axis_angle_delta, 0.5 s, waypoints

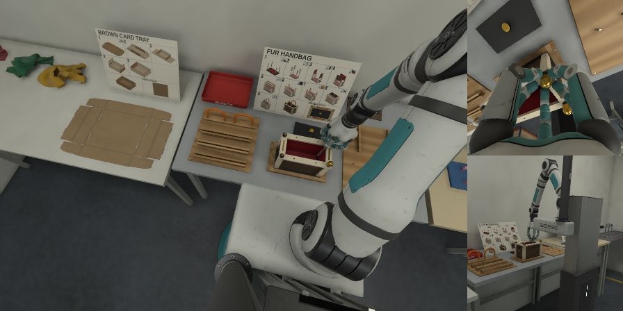R 483 -97 152, 0 0 -100, -99 -10 0, 27, tips 0 -22 146, 21 -7 146, 12 17 146, -13 17 147, -20 -6 146. Base. Camera -1 200 938, 38 9 -92, 24 -97 0

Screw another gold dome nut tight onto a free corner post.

position: -0.1 0.0 0.2; rotation: 0.01 0.00 1.00 58.0; gripper: 2.7; thumb: 0.0 0.0 0.0; index: 0.0 0.0 0.0; middle: 0.0 0.0 0.0; ring: 0.0 0.1 0.0; little: -0.1 0.0 0.0
